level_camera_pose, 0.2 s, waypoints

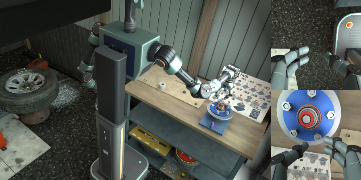R 687 1000 1239, -1 100 1, -92 -1 40, 30, tips 0 -24 146, 12 23 146, -12 23 147. L -234 1369 1434, -11 99 6, 73 12 -67, 30, tips 0 24 145, 12 -23 147, -12 -23 147. Base. Camera 2028, 4 62 79, 100 -6 0
R672750560499600501408499540030t500500500i500500500m500500500 L442842608489599506573512433030t500500500i500500500m500500500 B500500500

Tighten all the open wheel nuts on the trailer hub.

R672751560497600500402497520023t500504500i500498500m500497500 L442842609489599506573513433030
